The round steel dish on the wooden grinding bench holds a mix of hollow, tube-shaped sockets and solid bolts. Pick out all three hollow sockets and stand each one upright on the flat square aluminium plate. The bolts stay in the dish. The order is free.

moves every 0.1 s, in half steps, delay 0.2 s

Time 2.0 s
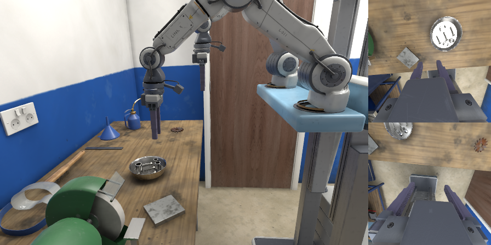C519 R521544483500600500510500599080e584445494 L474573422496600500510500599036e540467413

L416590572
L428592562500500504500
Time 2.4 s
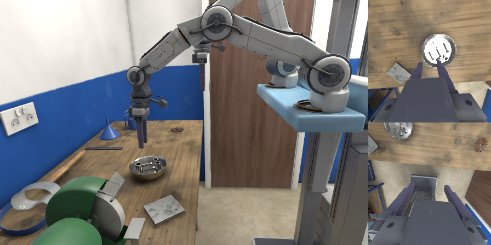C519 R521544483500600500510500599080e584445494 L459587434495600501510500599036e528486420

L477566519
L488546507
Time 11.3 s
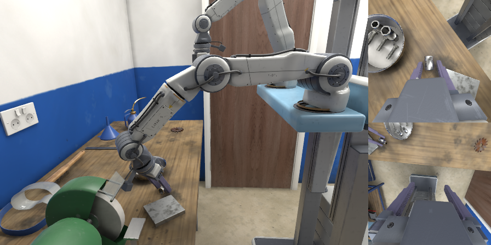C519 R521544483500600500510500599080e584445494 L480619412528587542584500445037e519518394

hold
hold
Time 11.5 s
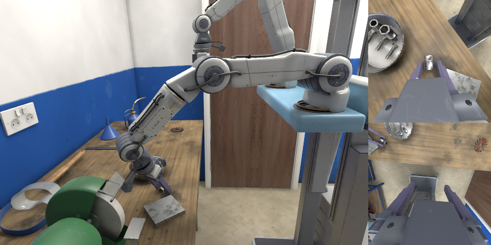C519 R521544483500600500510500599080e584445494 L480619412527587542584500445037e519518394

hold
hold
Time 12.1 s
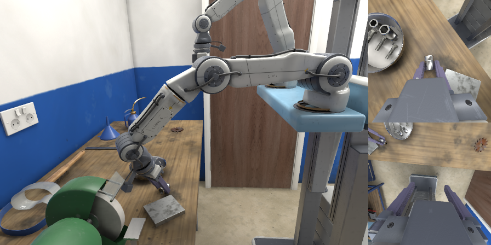C519 R521544483500600500510500599080e584445494 L480619412528587542584500445026e519519394

L496458493474496514500
L496470490464496518500
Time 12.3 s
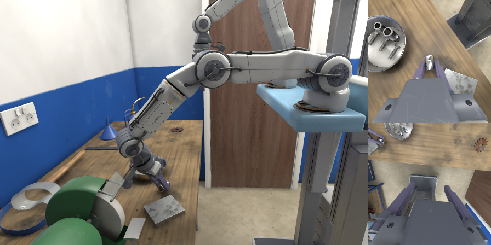C519 R521544483500600500510500599080e584445494 L479615412526588540584500446026e519515394

L495476489459496521500
L494476487457496522500
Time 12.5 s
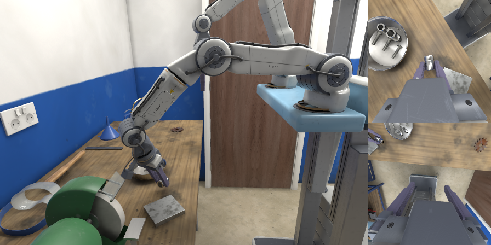C519 R521544483500600500510500599080e584445494 L479612411522592534585499447026e520508396

L495476484457496522500
L493476481459496521500
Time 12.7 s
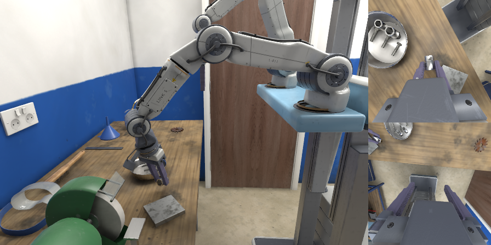C519 R521544483500600500510500599080e584445494 L479610410516596522585498448026e521500399

L493478478459496521500
L492478477459496521500
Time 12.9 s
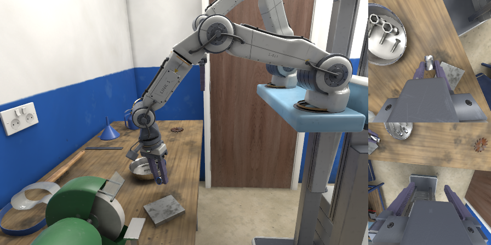C519 R521544483500600500510500599080e584445494 L478608409510599510586497450026e523494403

L493480474460496523500
L493482471460494523500
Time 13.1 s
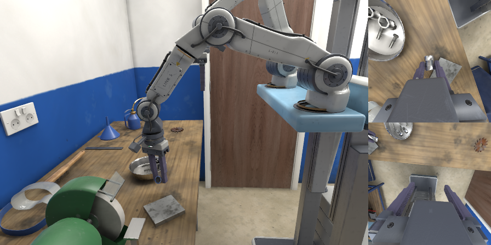C519 R521544483500600500510500599080e584445494 L478607407504600498587496451026e525490406

L494486468458494524500
L491488468457494522500
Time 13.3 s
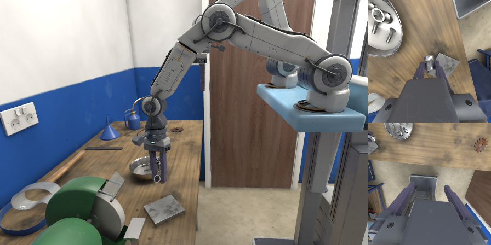C519 R521544483500600500510500599080e584445494 L477605405498599487588496453026e526487410

L493490467457496522500
L493490467457496522500
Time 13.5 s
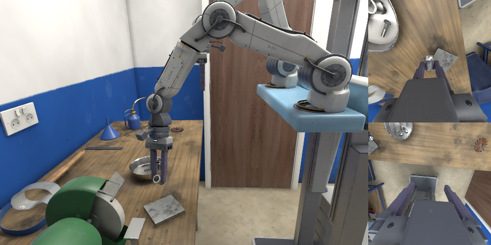C519 R521544483500600500510500599080e584445494 L477604402492596475589496455026e527485413

L493492467458496524500
L492494465458494524500
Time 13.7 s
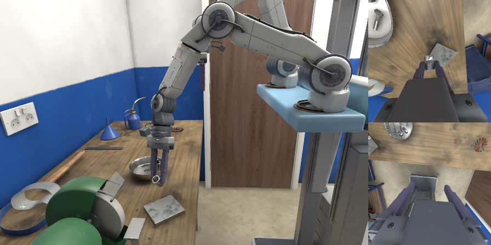C519 R521544483500600500510500599080e584445494 L476603399487592463590495456026e528485416

L492496465458494524500
L491498468458496524500
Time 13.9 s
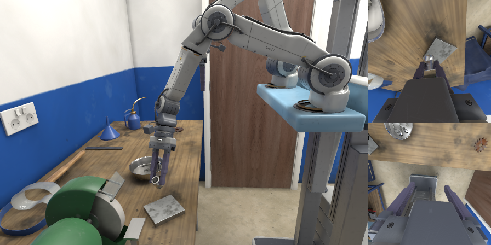C519 R521544483500600500510500599080e584445494 L476603396482586452591496458026e528486419

L493500471458496524500
L495502473458496524500
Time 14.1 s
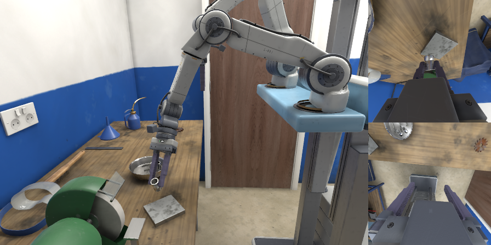C519 R521544483500600500510500599080e584445494 L476602393477578442592497460026e527489422

L496506474460496523500
L496520479467496519500
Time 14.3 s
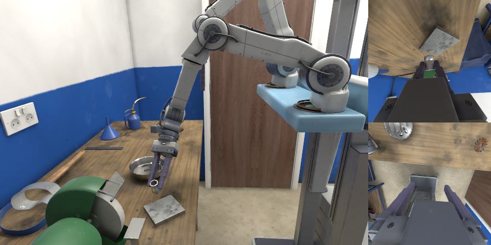C519 R521544483500600500510500599080e584445494 L475603391473569433592498461026e526493424

L497534481474496514500
L499542487484498508500
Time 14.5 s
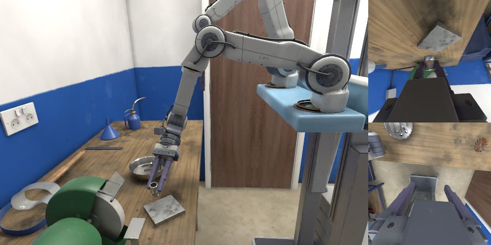C519 R521544483500600500510500599080e584445494 L475603389470559425593499463026e525498427

L500542493
L501528497
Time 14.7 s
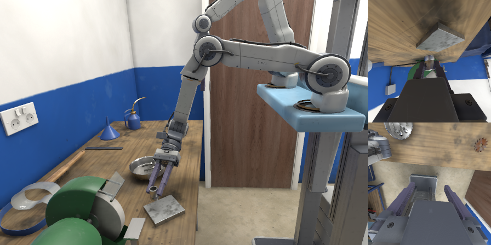C519 R521544483500600500510500599080e584445494 L474606387469552420593500464026e523505429

hold
hold
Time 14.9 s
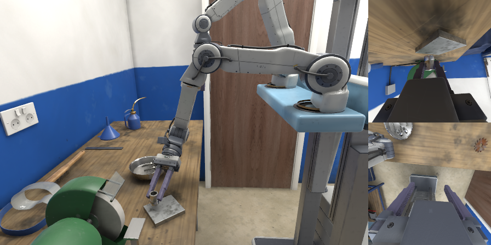C519 R521544483500600500510500599080e584445494 L474610387469550419593500464026e522510430

hold
L500500500
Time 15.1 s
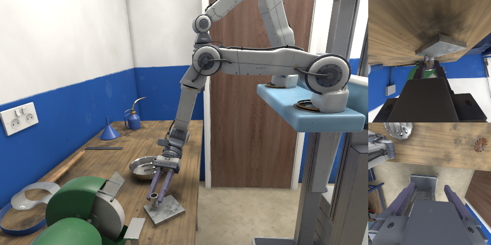C519 R521544483500600500510500599080e584445494 L474611386469550419593500464026e522511430

L500504500
L500508500
L500510500
L500510500
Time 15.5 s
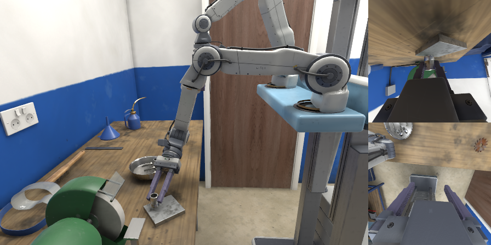C519 R521544483500600500510500599080e584445494 L474611386469550419593500464026e522512430

L500512500
L500512500
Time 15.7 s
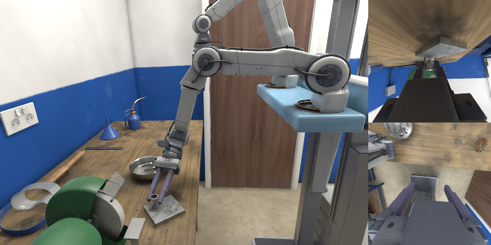C519 R521544483500600500510500599080e584445494 L474612386469550419593500464026e522513430

L500500500
hold
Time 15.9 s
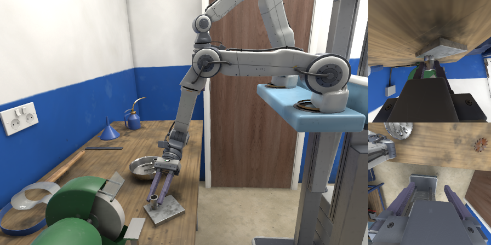C519 R521544483500600500510500599080e584445494 L474612386469550419593500464026e522513430

hold
hold
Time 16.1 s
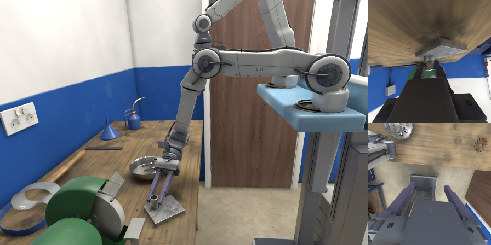C519 R521544483500600500510500599080e584445494 L474612386469549419593500464026e522514430

hold
hold
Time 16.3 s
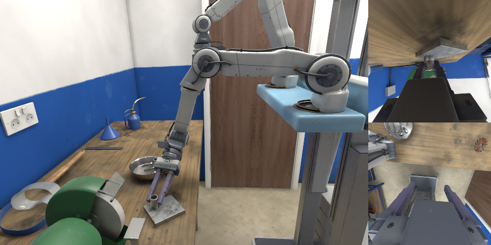C519 R521544483500600500510500599080e584445494 L474612386469550419593500464026e522513430

L501500502500500500510
L501500502500500500508
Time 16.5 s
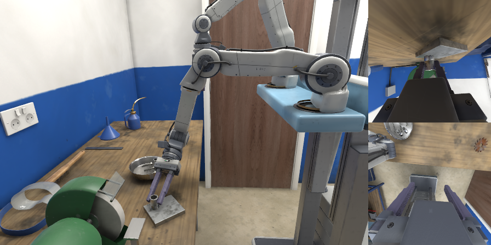C519 R521544483500600500510500599080e584445494 L474612386469550419593500464026e522513430

hold
hold
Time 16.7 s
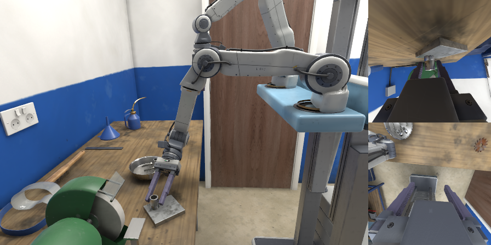C519 R521544483500600500510500599080e584445494 L474613387469550419593500464036e522513430

L502496499
L502474499
L500446500
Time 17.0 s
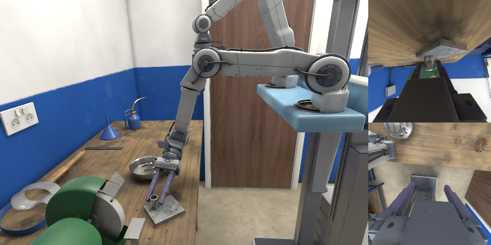C519 R521544483500600500510500599080e584445494 L474613387469550419593500464034e522513430

L498418515501498502500
L498404530503496501500
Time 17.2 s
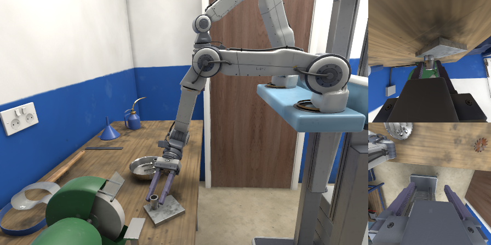C519 R521544483500600500510500599080e584445494 L474612387469550419593500464034e522512430

L500420540509486504500
L500448540519476507500
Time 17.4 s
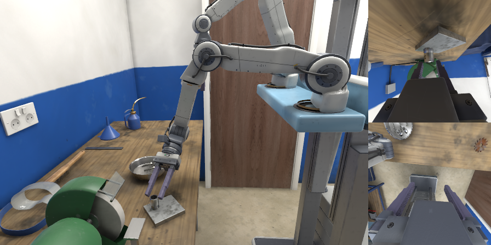C519 R521544483500600500510500599080e584445494 L474605387468550419593500464034e523507430

L501474539525468510500
L501484539526464512500
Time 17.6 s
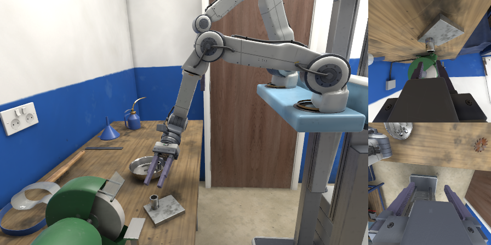C519 R521544483500600500510500599080e584445494 L474598390470551420594502466034e525500431

L502490541528464511500
L502494544528464511500
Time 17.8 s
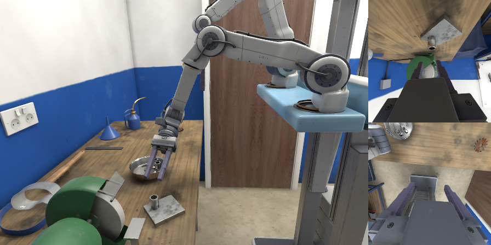C519 R521544483500600500510500599080e584445494 L474595394475556421596506475034e526497431

L502496544528464511500
L502500544528464511500
